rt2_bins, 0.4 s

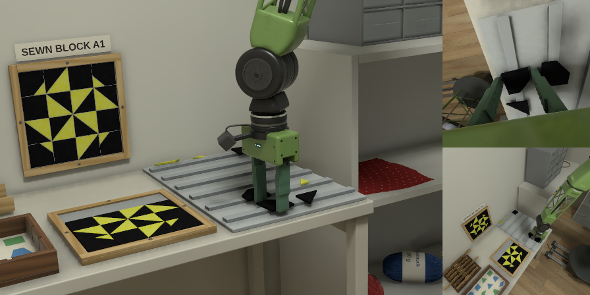R 737 56 20, 1 0 -100, 87 -48 0, 57. Base. Camera 241 1071 442, 49 -83 -27, -87 -49 -5

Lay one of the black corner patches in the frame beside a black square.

0 128 128 128 128 128 128 145 128 128 128
